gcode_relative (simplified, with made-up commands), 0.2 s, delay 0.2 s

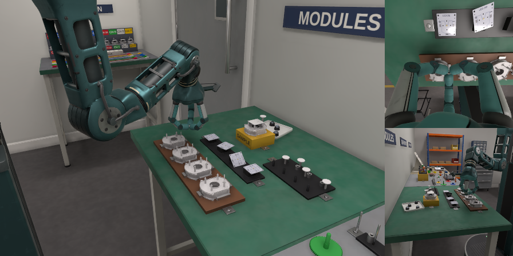R 392 113 67, 0 -1 -100, -66 -75 0, 4, tips 0 -10 136, 9 5 136, -9 5 136. Base. Camera -45 -535 429, 52 75 -42, 82 -58 -2

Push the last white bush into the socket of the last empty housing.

G91 G1 X-1.0 Y3.8 Z-7.0 A0.0 B0.0 C0.0 S0.0
